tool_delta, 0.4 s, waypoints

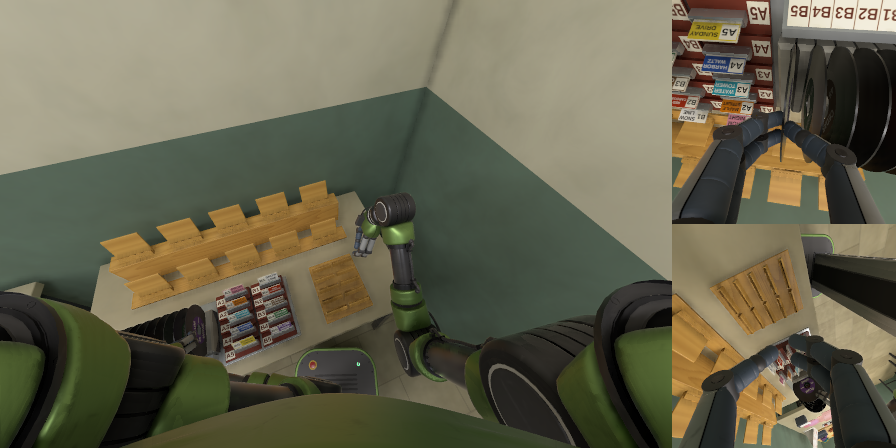R 72 651 339, -27 93 -26, 10 -24 -97, 12, tips 0 -15 145, 12 14 147, -12 14 147. L -469 794 94, -9 86 50, -95 8 -29, 0, tips 0 7 145, 12 -7 146, -12 -6 147. Base. Camera 974, 0 83 56, 100 0 0

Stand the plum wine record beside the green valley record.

R500500500500500500499t500501500i500500500m500500500 L503499503500500500500t500487494i500510496m500513494
